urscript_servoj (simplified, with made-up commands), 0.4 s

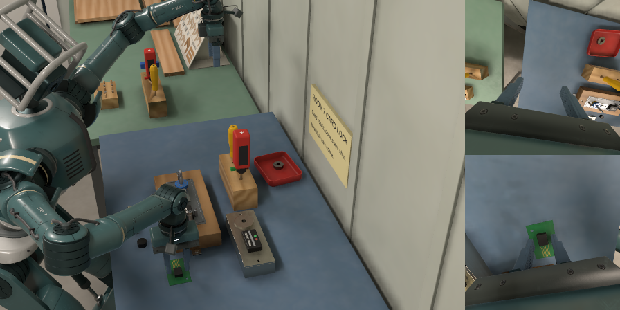R joints 107 53 -114 117 -86 76 -46, 402 -222 870, 0 0 -100, -96 -29 0, 34. L joints 131 60 -107 73 -76 114 -153, 452 450 1122, 0 -1 -100, 25 -97 1, 74. Torso joints 322. Base. Camera 622 -1318 1932, -6 83 -55, 100 5 -2
right: servoj([1.8657, 0.9336, -1.9912, 2.0435, -1.4947, 1.3328, -0.8041])
right: rq_move(176)
left: servoj([2.2910, 1.0539, -1.8749, 1.2664, -1.3250, 1.9877, -2.6759])
left: rq_move(83)
set_torso([0.322])
set_base([0.000, 0.000, 0.0000])

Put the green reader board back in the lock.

right: servoj([1.8378, 0.9313, -2.0024, 2.0420, -1.5262, 1.3070, -0.7967])
